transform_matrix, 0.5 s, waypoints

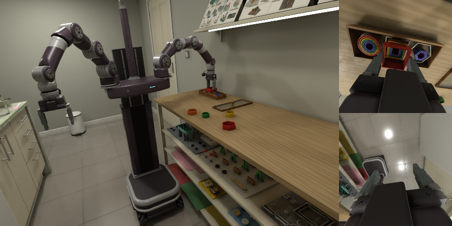R 425 -469 190, 0 0 -100, 0 -100 0, 94. L -54 673 79, 0 -1 -100, 100 3 0, 67. Base. Camera 1365 -305 478, -88 34 -33, 40 91 -10
right matrix: 1.000 0.000 -0.001 0.425 0.000 -1.000 0.000 -0.469 -0.001 0.000 -1.000 0.190; gripper: 0.094
left matrix: -0.025 1.000 0.000 -0.054 1.000 0.025 -0.005 0.673 -0.005 0.000 -1.000 0.079; gripper: 0.067
base: 0.000 0.000 0.000

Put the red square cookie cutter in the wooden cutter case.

right matrix: 1.000 0.000 -0.002 0.425 0.000 -1.000 0.000 -0.469 -0.002 0.000 -1.000 0.190
left matrix: -0.016 1.000 0.000 -0.052 1.000 0.016 -0.006 0.677 -0.006 0.000 -1.000 0.068; gripper: 0.062
